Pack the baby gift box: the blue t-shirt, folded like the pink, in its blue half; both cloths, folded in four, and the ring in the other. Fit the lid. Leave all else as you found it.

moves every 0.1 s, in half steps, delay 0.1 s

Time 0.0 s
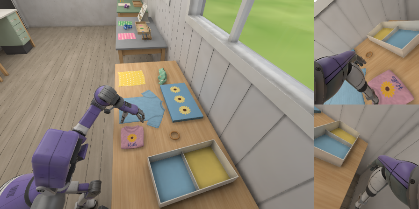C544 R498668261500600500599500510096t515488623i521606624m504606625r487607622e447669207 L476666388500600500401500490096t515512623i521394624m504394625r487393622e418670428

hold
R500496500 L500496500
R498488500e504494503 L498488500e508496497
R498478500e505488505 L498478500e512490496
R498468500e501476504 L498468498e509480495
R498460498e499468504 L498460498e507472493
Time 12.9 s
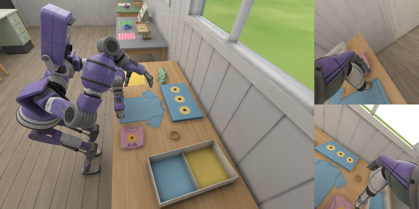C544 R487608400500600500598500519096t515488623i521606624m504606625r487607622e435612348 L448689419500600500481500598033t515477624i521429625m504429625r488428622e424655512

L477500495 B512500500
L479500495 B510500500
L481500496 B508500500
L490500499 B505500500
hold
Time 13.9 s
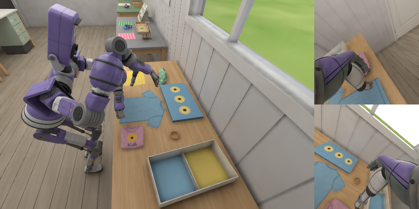C544 R493608401500600500598500519096t515488623i521606624m504606625r487607622e442612350 L448689419500600500481500598033t515477624i521429625m504429625r488428622e430656514

R496504517513502504500e497500496
R495506523519502506500e497502494
R494506529525502509500e495504491
R491508536532504512500e494508489
R487504540536506515500e494510489
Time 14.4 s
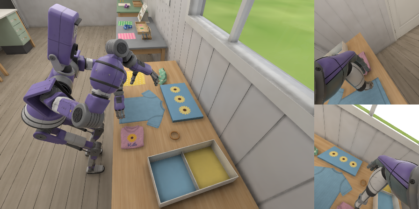C544 R492609407495599514598502518096t515488623i521606624m504606625r487607622e441612348 L448689419500600500481500598033t515477624i521429625m504429625r488428622e430656514

R482502545543506521500e494508489
R478498549548508526500e492512485
R474492552553510531500e492510485
R473486552558512539500e489514481
R470476550561514547500e487514479
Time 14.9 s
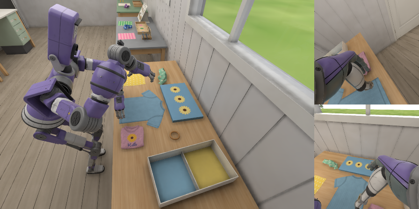C544 R486609421479583552598516515096t515488623i521606624m504606625r487607622e439615345 L448689419500600500481500598033t515477624i521429625m504429625r488428622e430656514

R470468546564518556500e487518479
R473456540565520564500e487514481
R478446531568520574500e487516481
R486438520569520584500e485516480
R499434506571520594500e481514476
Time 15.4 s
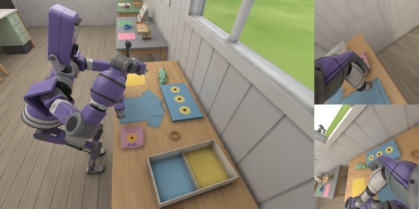C544 R478596434462522590581555520096t515488623i521606624m504606625r487607622e436619340 L448689419500600500481500598033t515477624i521429625m504429625r488428622e430656514

R511432492570520602500e481518476
R527434476571518610500e479518477
R545440462574516621500e477520475
R563454445575512629500e475518477
R576474434578508633500e475516475 Le500498502
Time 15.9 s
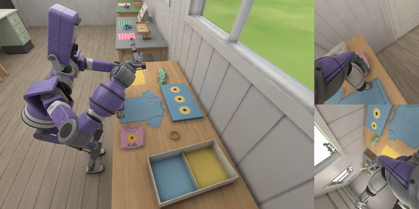C544 R485576430502440580516579560096t515488623i521606624m504606625r487607622e431623334 L448689419500600500481500598033t515477624i521429625m504429625r488428622e430656514

R585498424578506635500
R592524415583504640500
R590550414587504638500
R585580410593504641500
R575604412597506641500
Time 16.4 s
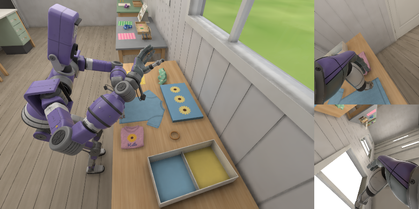C544 R510578408585457529464493593096t515488623i521606624m504606625r487607622e424627328 L448689419500600500481500598033t515477624i521429625m504429625r488428622e430656514

R562628415601510638500
R542640424598518632500
R529658430596526631500
R517662443578534621500
R509664459551536610500
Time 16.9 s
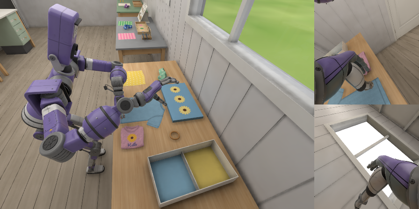C544 R525616386581554524542419541096t515488623i521606624m504606625r487607622e417630324 L448689419500600500481500598033t515477624i521429625m504429625r488428622e430656514

R506646485512522589500
R509624507479500569500e560516541
R511592525460476546500e569520551
R510570531457464530500e566520554
R507556535460456519500e560522555
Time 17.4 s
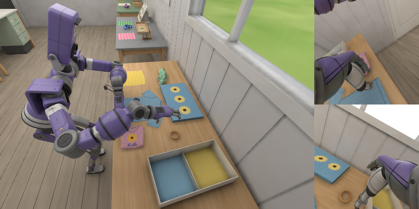C544 R525654383526595519591469527096t515488623i521606624m504606625r487607622e427634331 L449689419500600500481500598033t515477624i521429625m504429625r488428622e430656514

R503548536466452515500e549520552
R497548539472450514500e543524553
R493544541477450511500e537522550
R490546544481448511500e535520550
R486544544485448510500e531522550
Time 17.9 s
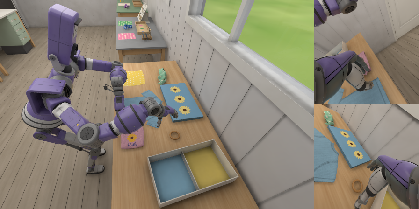C544 R524667392508600497572496569096t515488623i521606624m504606625r487607622e440640344 L448689419500600500481500598033t515477624i521429625m504429625r488428622e430656514

R482540545491450509500e529524549
R481536543495452509500e522522546
R481534539497454508500e518520544
R479530539501456506500e518520542
R479528537503460506500
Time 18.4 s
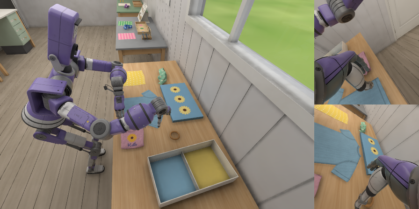C544 R520678403503600492533507594096t515488623i521606624m504606625r487607622e447646357 L448689419500600500481500598033t515477624i521429625m504429625r488428622e430656514

R480526535505462505500
R482520529504468503500
R483518526506472503500
R485516522506476503500
R488512518504482501500e505512520
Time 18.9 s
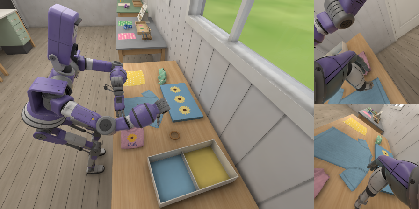C544 R515684412501600497501503600096t515488623i521606624m504606625r487607622e450649365 L448689419500600500481500598033t515477624i521429625m504429625r488428622e430656514

R492508513504486501500
R493506509502492502500
hold
R498500502500498500500
hold
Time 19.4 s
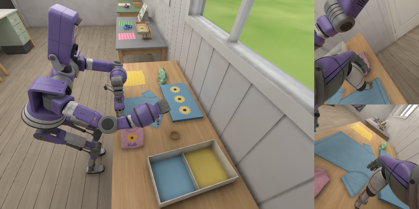C544 R512686416500600500490500599096t515488623i521606624m504606625r487607622e451651368 L448689419500600500481500598033t515477624i521429625m504429625r488428622e430656514

hold
hold
R500502500t500504501i500496501m500495500r500496500 L500502500i500501500r500502500
R500504500t500510501i500490501m500490500r500490500 L500504500t500495499i500504499m500502499
R500508500t500511501i500488501m500488500r500488500 L500506500t500499500i500502500m500502500r500502500
R500510500t500513500i500488500m500488500r500488500 L500508500t500496500i500502500
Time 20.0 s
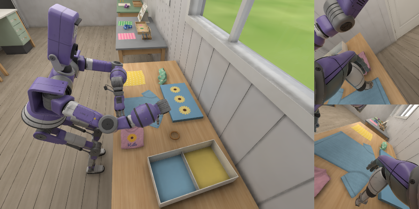C544 R512687416500600500489500599088t515495624i521598626m504599625r488599622e451651368 L448689419500600500481500598030t515475624i521431625m504430625r488430622e430656514

R500512500t500512500i500489500m500488500r500488500 L500512500t501490498i500505499m500503499
R500514500t500512500i500489500m500488500r500488500 L500514502t500501500i500499500m500500501
R498516500t500513500i500489500m500488500r500488500 L500514502m500499501
R498518500t500512500i500489500m500488500r500488500 L500514500i500497501m500499501
R500518500t500499500i500499500m500499500r500494500 L498514500
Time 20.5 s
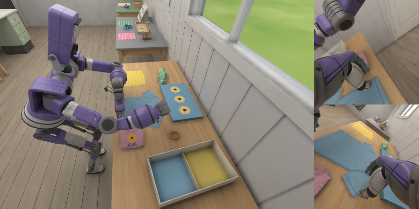C544 R512691416500600500489500599050t515514624i521580626m504580625r488580622e450652368 L449692419500600500481500598028t515474624i521431625m504431626r488430622e429658514

R500518500t500507499i500495499m500498499r500495500 L500516502
R500518500t499500500i500497500m500497500r500498500 L500516502
R500516498t500504500i500495500r500498500 L500514500
R498516498t500499500i500501500m500499500r500499500 L500514500
R498516500t501513498i500493499m500498499 L500514500
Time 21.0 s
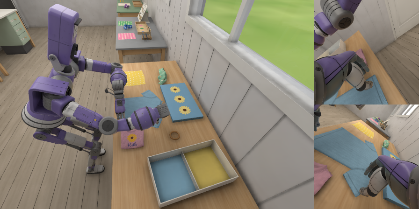C544 R512695416500600500489500599040t515519624i521573625m504574625r488574622e450654369 L448696420500600500481500598030t515476624i521431626m504431626r488430622e428660515

R500518500t500502500i500499500m500498500 L500516502
R500518500t500505500i500497500m500498500 L500516502
R500518500t500496501i500502501 L500516500
R500516500 L498514500
R498518500 L498514500
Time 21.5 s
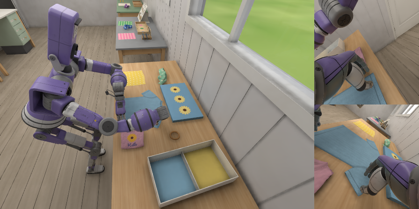C544 R512700416500600500489500599033t515523624i521571626m504572625r488573622e449657369 L448701420500600500481500598030t515476624i521431626m504431626r488430622e427662515

R498518500 L500514502
R500516500 L500514502
R500514500 L500514500
R498514500 L500512500
R498510500 L500510500
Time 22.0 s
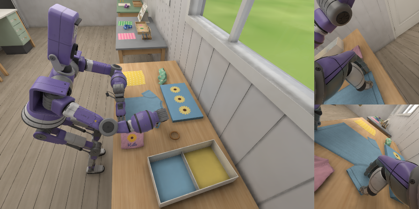C544 R512704416500600500489500599035t515522624i521572626m504572625r488573622e449658369 L448704420500600500481500598030t515476624i521431626m504431626r488430622e426664515

R500508500
L500504500
R500504500
Ri500501499 L500502500
hold
Rt499499500 Lt500500501
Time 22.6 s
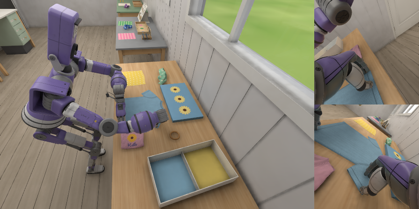C544 R511705416500600500489500599035t515522624i521572626m504572625r488573622e449659370 L448705420500600500481500598030t515476624i521431626m504431626r488430622e426665515

hold
Rm500501501 Lm500499499
L502502502
hold
hold
Lt499501500m500500501
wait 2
Lm500501500
R500504502t500505500i500497500m500495500r500495500 Lt500494500i500506500m500506500r500505500
R501506504 L500504502
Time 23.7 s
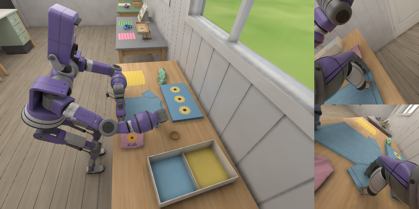C544 R511705416500600500489500599036t515521624i521572625m504572625r488573622e449659370 L448705420500600500481500598029t515475625i521431626m504431626r488430622e426665515

R499506504i500497501m500495500r500495500 L501506504i500506500m500506500r500505500
R499506504t500505500i500497501m500495500r500495500 L499506506t500494500i500506500m500506500r500505500
R499506504i500496500m500495500r500495500 L499506506t500494500i500506500m500506500r500505500
R499506506t500505500i500494500m500495500r500495500 L499506504t500494500i500506500m500506500r500505500
R499506506t500505500i500494500m500495500r500495500 L499506504t500494500i500506500m500506500r500505500
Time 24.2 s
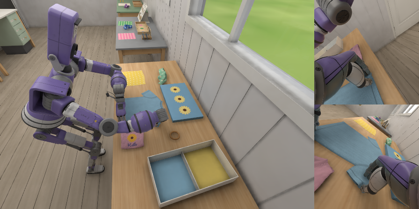C544 R511705417500600500489500599023t515527625i521566625m504564625r488564622e449659370 L448705422500600500481500598011t515468625i521441626m504441626r488439622e425665516

R499506506t500505500i500495500m500495500r500495500 L499506504t500493499i500506499m500506499r500505500
R499506504t500505500i500494500m500495500r500495500 L501506504t500493499i500507499m500506499r500505500
R499506504t500505500i500495500m500495500r500495500 L501506504t500493499i500506499m500506499r500505500
R499506504t500506500i500494500m500495500r500495500 L501506504t500498499i500506499m500505500r500505500
R499506506t500506500i500494500m500495500r500495500 Li500506498m500505500r500505500
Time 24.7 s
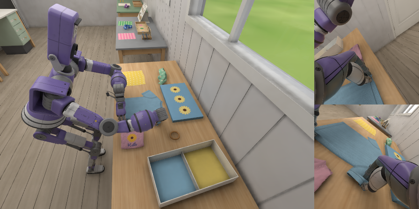C544 R511705418500600500489500599010t515533625i521558626m504557626r488557622e449660370 L448705423500600500481500598000t515463625i521447626m504448626r488446622e425665517

Rt500506500i500494500m500494500r500494500 Lt501485496i499509497m500504498r500506500
Rt500507499i500494499m500494499r500494500 Lt502473490i498514494m501506496
Rt500508499i500493498m500494499r500495500 Lt504465484i497519491m501508494
Rt501509498m500498499 Lt504465483
Rt502521492i499488495m500495497 L500506500
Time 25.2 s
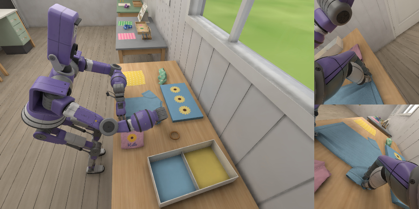C544 R511705419500600500489500599000t515537626i521552626m504550626r488549622e449660371 L448705423500600500481500598000t515461625i521449626m504450625r487453622e424665517

Rt504532485i498482492m501492495 Lt504467484
Rt504535483i497479491m501491495 Lm501510495
L500506500
hold
Rt504535483m501491495
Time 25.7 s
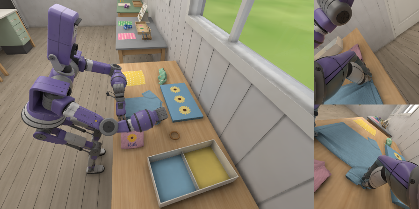C544 R511705419500600500489500599000t515539625i522551626m504549625r488547622e449660371 L448706423500600500481500598000t515460625i523449626m504449626r487453622e424665518

hold
hold
Rm499490495
hold
hold
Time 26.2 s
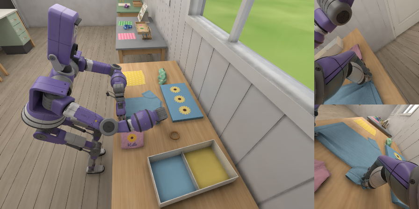C544 R511705419500600500489500599000t515539625i523551626m503549625r488547622e449660371 L448706423500600500481500598000t515460625i523449626m504449626r487453622e424665518

Rt505535483i496479490
hold
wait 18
R501490504498500500500 L500498502496500501500
R499476510494500499500 L499492504494500499500
R498468516494498499500 L499488504494500499500
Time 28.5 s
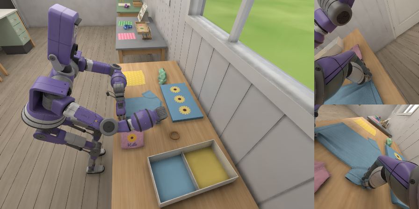C544 R511704420500600499489501599000t514540625i522551626m502548625r488547622e449659371 L448705423500600499481501598000t515460625i523449626m504449626r487453622e424665518

R496468519494498499500 L499488504494500499500
R494470519494498499500 L499490506494500499500
R495474521494498499500 L499492508494500499500
R495474525494498499500 L499490508494500499500
R495476527494498499500 L497490506492500499500
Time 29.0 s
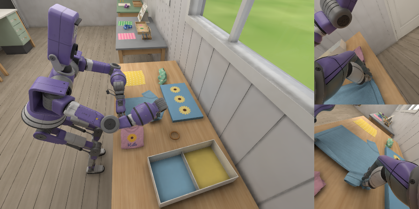C544 R510696425502600493488507599000t514540625i522551626m502548625r488547622e450656372 L448702425501600493481507598000t515460625i523449626m504449626r488453622e422665522

R495478527494500499500 L497492508492500499500
R494480529494500499500 L497494508494500499500
R492482531494498499500 L499494508494500499500
R494484531494498499500 L499494510494500499500
R494488531494498499500 L497496510494500499500
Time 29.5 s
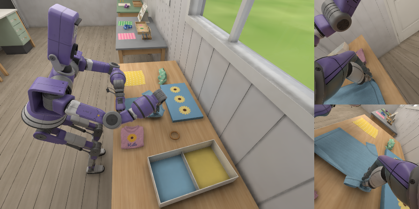C544 R508690432503599487487513598000t514540625i522551626m502548625r488547622e452653377 L447700427503599487481513597000t515460625i523449626m504449626r488453622e419666526

R493490535494498499500 L497496510494500499500
R493492535494498499500e509484523 L497496510494500499500
R494494531494498499500 L497498508494500499500
R496498519 L499500506
hold
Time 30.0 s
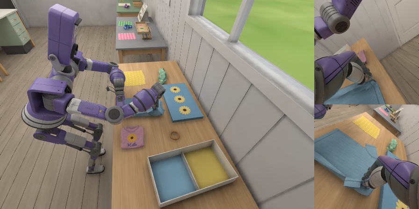C544 R507688441504598481485519597000t514540625i522551626m502548625r488547622e454650383 L447699429504598481481519596000t515460625i523449626m504449626r488453622e416667530

hold
hold
hold
R498500514498500500500 L499500504498500500500
R494500529494500501500 L499500508494500499500
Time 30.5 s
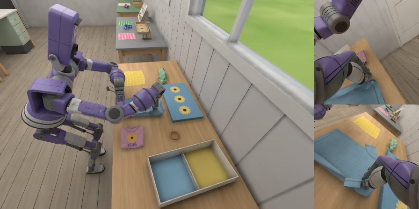C544 R506688441504598481485519597000t514540625i522551626m502548625r488547622e454650384 L447699429504598481481519596000t515460625i523449626m504449626r488453622e416667530

R493504535492498499500 L497500510494500499500
R493506535494498499500 L497500510494500499500
R494508533494498499500 L497502510494500499500
R494510531494500499500 L499504510494500499500
R494514531494500499500 L497504508494500499500
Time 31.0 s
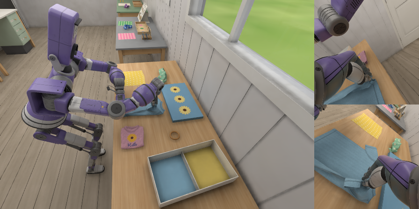C544 R505690450505597475484525595000t514540625i522551626m502548625r488547622e455649391 L446699432505597476481525595000t515460625i523449626m504449626r488453622e412668533

R494516529494498499500 L499504508494500499500
R493518527494498499500 L499506508492500499500
R493520527494498499500 L499506508492500499500
R495522525494498499500 L497506508494500499500
R495524525494498497500 L497506506494500499500
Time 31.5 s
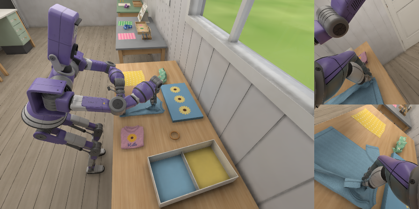C544 R503694457506595470483531594000t514540625i522551626m502548625r488547622e455649399 L446701434506595470482531593000t515460625i523449626m504449626r488453622e408669536

R495524521494498499500 L499508506494500499500
R496526517494500499500 L501508506494500499500
R498526516494500499500 L501508506494500499500
R498524512494498499500 L499508504494500499500
R499514508
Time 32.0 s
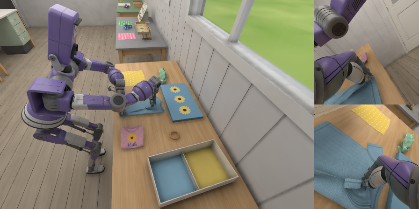C544 R502701462507593464483536591000t514540625i522551626m502548625r488547622e454650407 L446703435507593464482536591000t515460625i523449626m504449626r488453622e404671539

hold
hold
R500500498 L500502500
hold
hold
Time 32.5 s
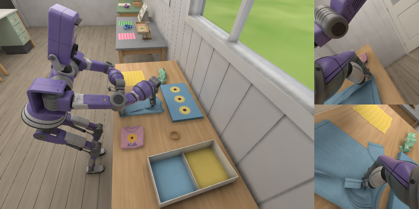C544 R502702462507593463482537591000t514540625i522551626m502548625r488547622e453650409 L446703435507593463482537591000t515460625i523449626m504449626r488453622e403671539

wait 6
R500500502506500501500 L500498502506500501500
R501500504514502502500t504526488i498485493m502496497r499504500 L498498502514500502500t503476489i497513494m500505496r499495500e520482497
R501500504517502504500t502505497i499504500m502510501r498514501 L498498502517500504500t501496497i499495500m500492499r499487501
R499500504519502504500t501485499i498515500m501520501r499520501 L498500502517500504500t501514500i499484500m500481501r499479501
R499502504517502504500t500480500i497519500m501521501r500520501 L501500504517500504500t501520501i499482500m500485500r500485500
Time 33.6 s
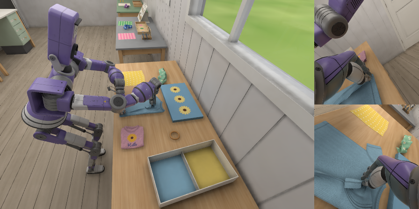C544 R502702463506595471482530594000t515541624i525552626m503551625r487552622e453652406 L445703436506596471482530594000t514459624i522447626m504446625r487448622e406669538

R498500502517502504500t500480501i498517499m501514500r502511499 L500498502519500504500t501521501i499483499m500487500r501493499
R498500502517502504500t500491500i499508499r501505499 L500498502517500504500t500509500i500492499m500495499r501493499
R500500502516502502500t500498500m500501500 L498498502517500504500t500502500i500498500
R499500504517500504500t500501500 L501500504517500504500t500499500i500501500
R501502504519500504500 L501500504516500502500
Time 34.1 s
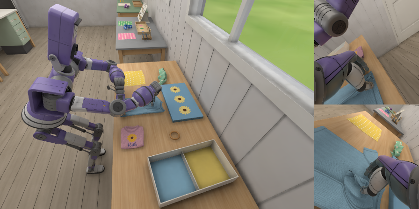C544 R502702465503599486483514598035t515521624i521572625m504571625r487571622e453656401 L445703437502599486481514597036t515479624i521427625m504429625r487429622e412665535

R501502504519502504500 L501500504516500502500
R499500504514502502500 L499498504517500504500
R496500515510502501500 L497498510
R493502523504502501500 L494500519504500501500
R492502529500504500500 L495502523
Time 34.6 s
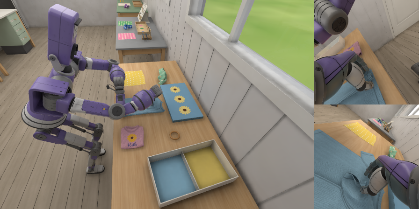C544 R501702467500600500484500599034t515522624i521572625m504571625r487571622e452659398 L445703439500600500480500598035t515478624i521429625m504428625r487428622e416662533

R494500529 L495502521
R494500529500502500500 L495502521
R494502529500502500500 L495500523
R492502531500504500500 L497500523
R494500529 L497502523
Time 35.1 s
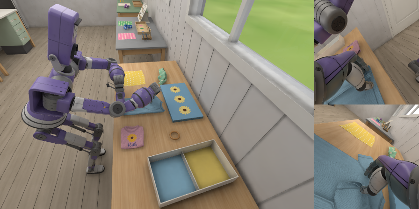C544 R500703475500600500487500599034t515522624i521572625m504571625r487571622e451659403 L444703445500600500480500598035t515478624i521429625m504428625r487428622e412661537

R494500529500502500500e500490516 L495502521
R494498529500502500500 L495500523
R493488521 L497490527
R490476515 L500478530
R489470511 L502474532
